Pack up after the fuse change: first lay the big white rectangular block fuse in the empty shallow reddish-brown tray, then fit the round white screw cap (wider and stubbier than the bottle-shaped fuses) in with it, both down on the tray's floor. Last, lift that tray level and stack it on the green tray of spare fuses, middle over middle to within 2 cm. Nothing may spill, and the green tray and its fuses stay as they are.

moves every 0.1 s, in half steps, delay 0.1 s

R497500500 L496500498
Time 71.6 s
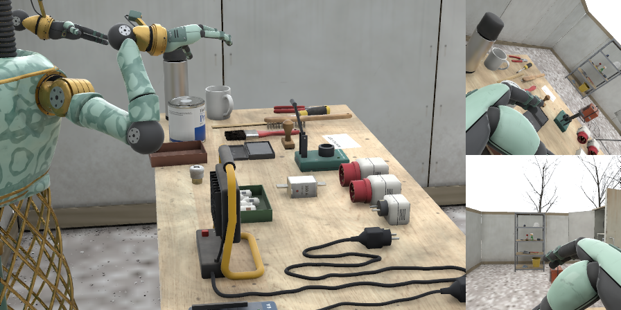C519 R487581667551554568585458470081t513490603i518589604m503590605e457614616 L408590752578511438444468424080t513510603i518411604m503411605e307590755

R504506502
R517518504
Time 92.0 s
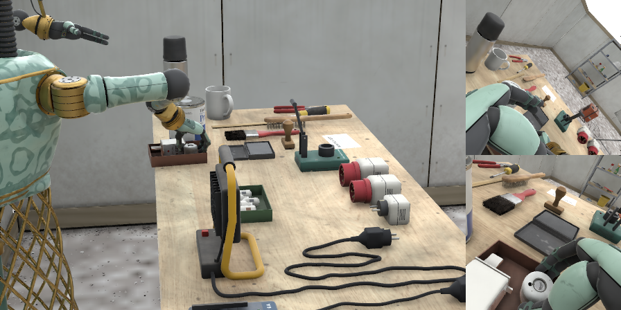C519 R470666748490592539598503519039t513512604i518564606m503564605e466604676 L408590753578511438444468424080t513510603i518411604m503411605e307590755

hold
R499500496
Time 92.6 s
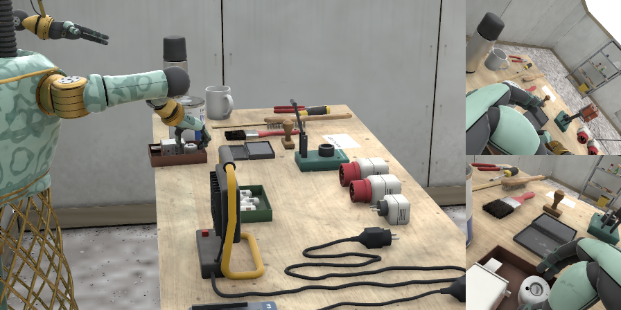C519 R470662748490592539598503518043t513511604i518567605m504567605e466602676 L408590753578511438444468424080t513510603i518411604m503411605e307590755

R498476494498526510500
R496484495498532513500
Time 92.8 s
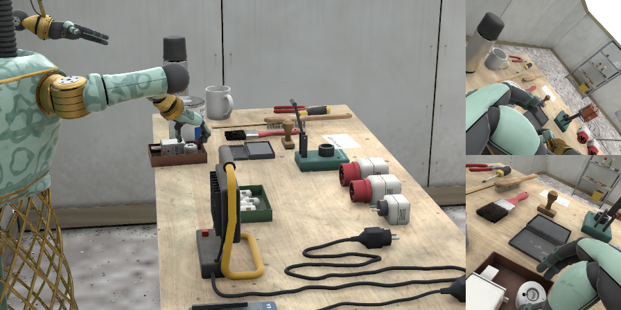C519 R470659747490591539599506511043t513511604i518567605m504567605e466600676 L408590753578511438444468424080t513510603i518411604m503411605e307590755

R496488495498534513500
R496490493498534513500
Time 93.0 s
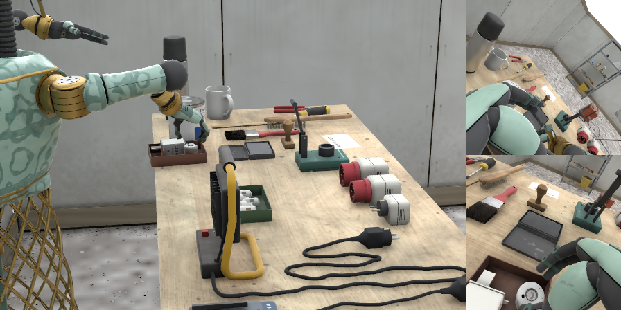C519 R470657747491591540599511498043t513511604i518567605m504567605e465599678 L408590753578511438444468424080t513510603i518411604m503411605e307590755

R495490491499534514500
R494492490499536514500
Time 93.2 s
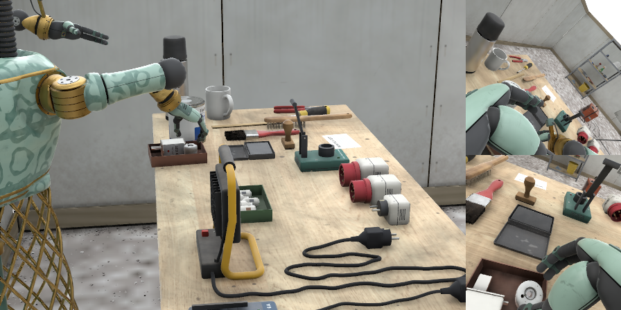C519 R469656747492591540598516485043t513511604i518567605m504567605e464599680 L408590753578511438444468424080t513510603i518411604m503411605e307590755

R494494490496536514500
R492496488496534514500
